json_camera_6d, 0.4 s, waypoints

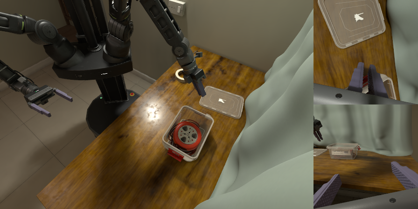R -461 7 721, 89 43 -17, -41 57 -71, 110. L 229 -58 772, 49 70 52, 39 35 -85, 12. Camera 742, 0 -59 -80
{"right": {"position": [-0.461, 0.007, 0.721], "rotation": [0.208, -0.700, -0.683, -0.410, 0.572, -0.711], "gripper": 0.110}, "left": {"position": [0.229, -0.058, 0.772], "rotation": [0.776, -0.623, 0.100, 0.394, 0.354, -0.848], "gripper": 0.012}}

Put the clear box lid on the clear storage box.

{"right": {"position": [-0.461, 0.008, 0.721], "rotation": [0.209, -0.700, -0.683, -0.411, 0.571, -0.711], "gripper": 0.110}, "left": {"position": [0.276, -0.102, 0.875], "rotation": [0.524, -0.720, 0.455, 0.719, 0.087, -0.689], "gripper": 0.012}}
